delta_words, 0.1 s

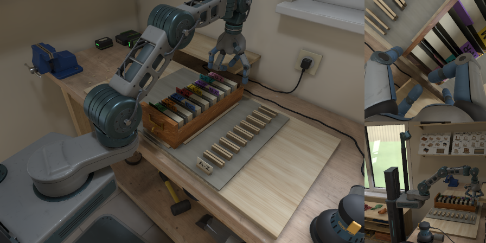R 182 478 851, 1 100 0, -72 0 69, 143, tips 0 -81 158, 21 0 124, 0 81 157, -21 0 124. Base. Camera 604, 1 65 76, 100 -2 0

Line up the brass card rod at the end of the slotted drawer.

R up 15 tipaway 0 open 1t500499500i500500501m500500501r500500501 B500500500
